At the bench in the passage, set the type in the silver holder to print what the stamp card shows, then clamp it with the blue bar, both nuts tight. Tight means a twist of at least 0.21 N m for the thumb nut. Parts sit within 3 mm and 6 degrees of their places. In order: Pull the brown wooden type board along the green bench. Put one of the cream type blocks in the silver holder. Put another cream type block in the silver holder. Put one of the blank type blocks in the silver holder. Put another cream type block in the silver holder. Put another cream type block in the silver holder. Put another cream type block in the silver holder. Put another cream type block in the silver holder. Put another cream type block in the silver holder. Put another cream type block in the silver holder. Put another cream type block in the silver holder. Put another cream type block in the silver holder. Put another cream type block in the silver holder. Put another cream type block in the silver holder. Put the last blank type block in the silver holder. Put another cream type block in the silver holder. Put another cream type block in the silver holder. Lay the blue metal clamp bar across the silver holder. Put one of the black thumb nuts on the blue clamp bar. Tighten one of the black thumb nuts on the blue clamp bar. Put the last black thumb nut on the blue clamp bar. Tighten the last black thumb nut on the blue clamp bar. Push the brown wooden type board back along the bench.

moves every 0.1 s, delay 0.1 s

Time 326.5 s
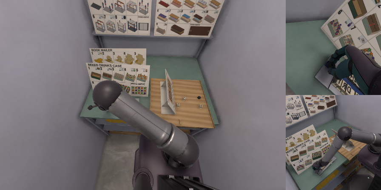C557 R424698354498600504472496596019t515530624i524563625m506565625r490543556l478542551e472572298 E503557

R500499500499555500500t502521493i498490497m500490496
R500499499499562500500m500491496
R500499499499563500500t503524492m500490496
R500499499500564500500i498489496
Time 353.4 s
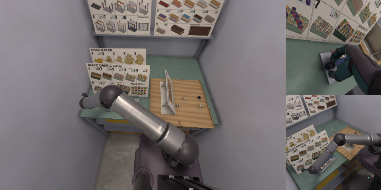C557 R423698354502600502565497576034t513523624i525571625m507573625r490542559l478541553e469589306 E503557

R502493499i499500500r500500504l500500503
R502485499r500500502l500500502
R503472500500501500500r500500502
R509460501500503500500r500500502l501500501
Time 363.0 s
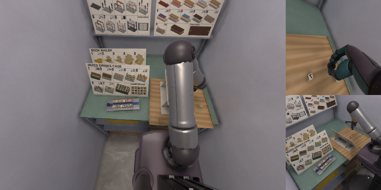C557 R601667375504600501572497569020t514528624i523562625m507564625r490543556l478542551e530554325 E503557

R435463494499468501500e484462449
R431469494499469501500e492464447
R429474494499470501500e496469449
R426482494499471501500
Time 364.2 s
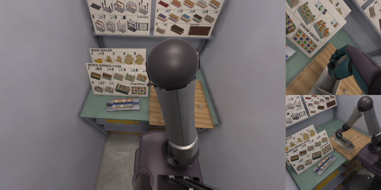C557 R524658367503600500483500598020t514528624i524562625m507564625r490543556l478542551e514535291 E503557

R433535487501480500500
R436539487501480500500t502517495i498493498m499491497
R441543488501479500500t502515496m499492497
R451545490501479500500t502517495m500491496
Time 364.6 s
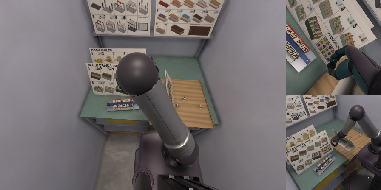C557 R500671363503600501459500591020t514528624i523562625m506564625r490543556l478542551e497544294 E503557

R460545491501480501500t502519494i499491497m500490496
R473540493501482501500t502522493i499490496m500489495
R484535495500485501500
R493525497500489500500
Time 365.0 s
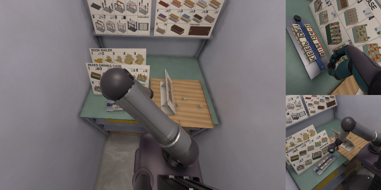C557 R487686360503600503439499579020t514528624i524561625m507564625r490543556l478542551e481559298 E503557

R498517498500493500500t502515496i499494499m499492497
R500508499
hold
Ri499493498
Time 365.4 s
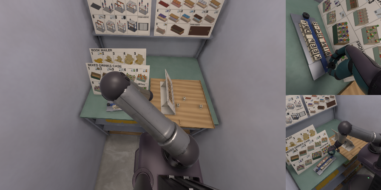C557 R486692360503600503432500574020t514528624i524562625m506564625r490543556l478542551e478566302 E503557

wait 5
R502499499
hold
hold
R502504499499500503500
R502508499498500505500
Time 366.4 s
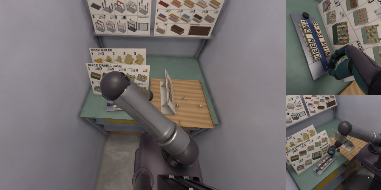C557 R486692360502600503432499574020t514528624i524562625m506564625r490543556l478542551e478567302 E503557

R502511499
R501509500498499503500
R501507499499499501500
R501506499
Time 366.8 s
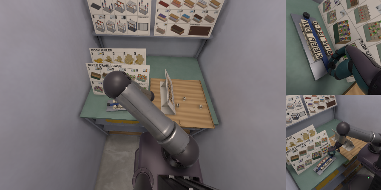C557 R486696360498600500432498573020t514528624i524562625m506564625r490543556l478542551e478570306 E503557

R501504499
R501503499
R501503499
Rt502515496
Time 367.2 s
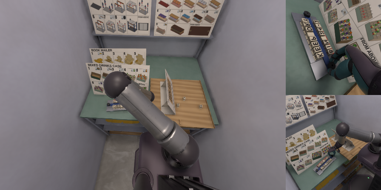C557 R486697360498600500432498573020t514528624i524562625m506564625r490543556l478542551e478572308 E503557

R501501500
Rt502517495i498492497
Rt502520494i498491496m500491496
Rt502522493i498490496m500490496
hold
R501500500500504500500t502525492i498489497m499489496
R501500500500521500500t503527490i498488496m499488495
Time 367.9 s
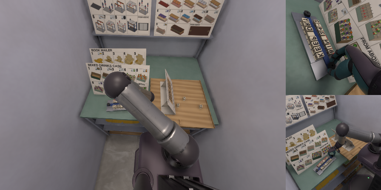C557 R486698360498600500432498573020t515528624i523561624m507563624r490543556l478542551e477572308 E503557

R502500500500541500500
R502501500500555499500e464508446
R502501500500559499500e454522431
R502500499500560499500t502527490
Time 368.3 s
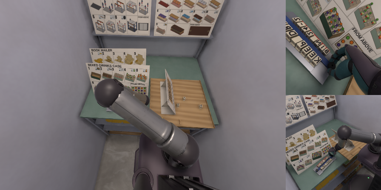C557 R486698360498600500473499596019t515528624i523561625m506563624r490543556l478542551e472572299 E503557

R503500499501561500500
R503501499501562499500e495501484
R504501499500563499500e510490514
R504501499500563498500e523484541
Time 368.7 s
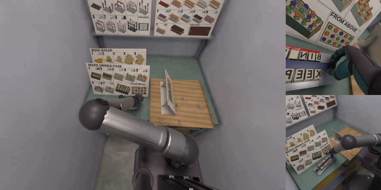C557 R486698360499600501544500590019t514528624i523562625m506563625r490543556l478542551e463577282 E503557

R504501498500563499500e531487558
R504501498500562499500e537494567
R504500498499562499500e543502571
R503500497499562500500e548510572
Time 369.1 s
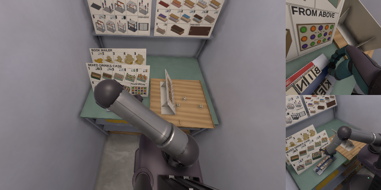C557 R487698360501600502593499535019t514528624i523561625m506563624r490543556l478542551e472572298 E503557

R503500497499560500500e551515568
R503500497499543500500
R503500497499523500500e522510526
R502500497
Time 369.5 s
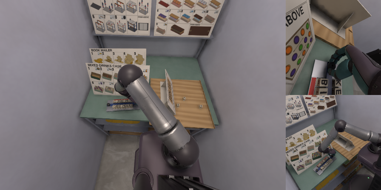C557 R487698360502600501596499474019t514528624i523561625m506563624r490543556l478542551e487575320 E503557

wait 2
Rt501522493i499491497m500491497
Rt500509498i500496499m500496499
Rt500499500i500501500m500501500
Rt500497500i499503500m500503500
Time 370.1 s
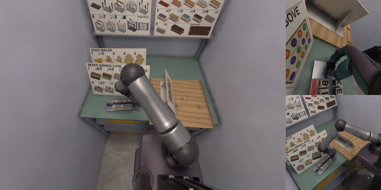C557 R487698360502600501596499470021t514526624i524561625m506563625r490543556l478542551e490575322 E503557

Rt500496500i500505500m500505500
Ri500508500m500506500r500500503l500499501
Rt500498500r500498506l500498505
Rt501500500i500504501r500499504l500499504
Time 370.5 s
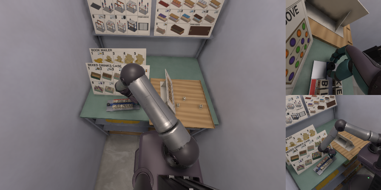C557 R487698359502600500596498470031t514522624i523568625m506569625r490543558l478541551e490576323 E503557

R501499499500498500500t501501500m500501501r500497504l501499506
R499498500499481499500r500498504e506496503
R496497500499460498500l501499504e506488498
R496497500499444499500
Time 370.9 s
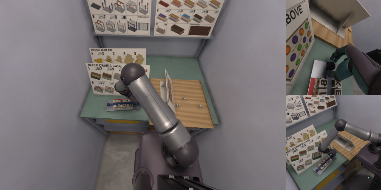C557 R487698359503600500598497482033t515523624i523570626m506570625r490540564l479539558e490575323 E503557

R497498499500438500500r500501502
R499499498501436500500
R500499498501437500500e488477470
R501499497500444500500
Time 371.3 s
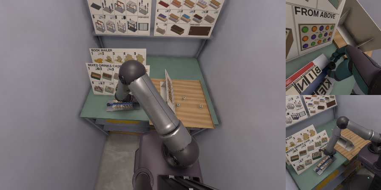C557 R486698360503600502585497553033t515523624i523570626m506570626r490540566l479539560e490568318 E503557

R501499497500452500500
R502499497500459500500
R502499497500462500500
R503499497500464500500e514494508
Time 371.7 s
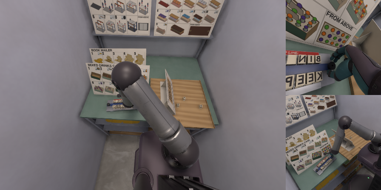C557 R486697360501600503541497591033t515523624i523570626m506570626r490540566l479539560e486563309 E503557

R503500497500465500500e537494529
R502500498500464501500e557495543
R501499499500460501500e568497546
R500498500501454502500
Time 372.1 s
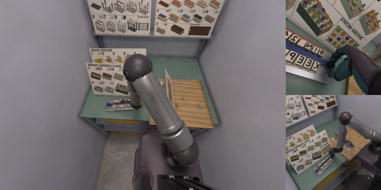C557 R486698359501600503499497600033t515523624i523570626m506570626r490540566l479539560e496560316 E503557

R500498500501450502500
R501499499500448502500
R501499499500448501500
R502499500500453501500
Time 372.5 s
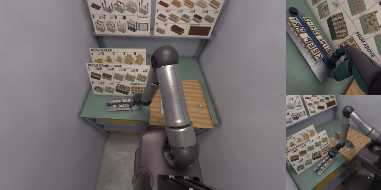C557 R486698359498600502443498582033t515523624i523570626m506570626r490540566l479539560e520561329 E503557

R502499501500458501500
R502499500500461502500
R502499501500463501500
R504498504501465501500e624590499
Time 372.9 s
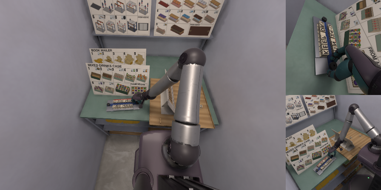C557 R486698358498600499409498542033t515523624i523570626m506570626r490540566l479539560e549568336 E503557

R504496507502467501500e601599491
R503495506501467502500t500504500i500495500m500496500e567591489
R501497502500475502500t500505500i500494500m500494500
R500498500500486502500t500505500i500494500
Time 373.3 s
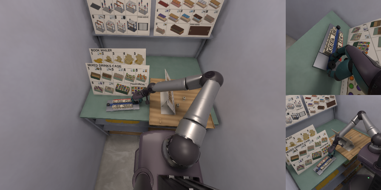C557 R486697359497600500400497503029t515525624i523568626m506568626r490540566l479539560e583597335 E503557

Rt500505500i500499499m500499499
Rt500504500m500500499
Rt500502499i500496499m500497499
Rt501512496i499490498m500491497r500500498l500500498
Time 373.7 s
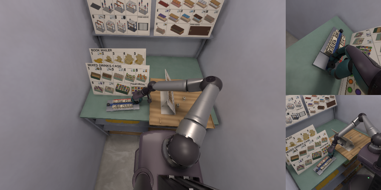C557 R486697359496600500400496495023t515529625i524567625m506567625r490540566l479539560e587605334 E503557

Rt502522492i498485496m499486495r500500497
R501499499500501500500t503527490i498484495m499485494l501500497
R501499499500510500500r500500497
R500500499500521499500r500500497l501501497
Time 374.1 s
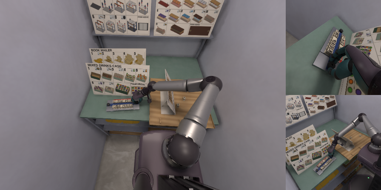C557 R486697359496600500400496496019t515530624i524563625m505564625r490540563l479539557e587605334 E503557

R500500497500530499500r500500497
R499501496499534500500r500500497l500500498
R500500496499537501500r500500497l500500498e388407503
R500499498500538500500e381427495
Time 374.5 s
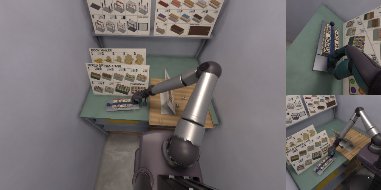C557 R485698359497600500405497530018t513530624i525562625m505564625r490540560l479540554e573584336 E503557

R500499499501540499500t507525490i497489496r500501498l500501498
R500499500501544499500
R501499500501548499500t507524491m501487495r500501498
R501499500501551499500
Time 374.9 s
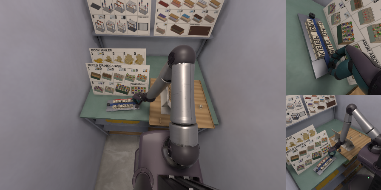C557 R486698359496600501431497572019t514530624i524562625m505564625r490541557l479540552e536563333 E503557

R500499499501551498500t505526490i498487496m500487495r499501499l500501499
R500499498501550498500
R500499499500548498500e435500467
R500499499500545499500
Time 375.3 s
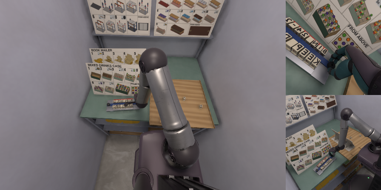C557 R486698360499600503485497599019t516530624i524563625m506563625r490542556l478541551e509560324 E503557

R499499500500544500500t503525491i497488496m500489495r500501499e463505479
R499499500500546500500t502524492m500490496e488509498
R499499500500550499500t502523492i498489496e503513513
R500500499499554499500t503523492m500491496
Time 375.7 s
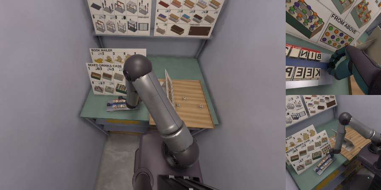C557 R486698360500600504539496592019t515529624i523562625m506563625r490543556l478542551e496561317 E503557

R500500498499559500500t504522493i499490497
R500500498499562500500i498491497
R500500498498564500500t503521493
R500500499498564500500m500491496
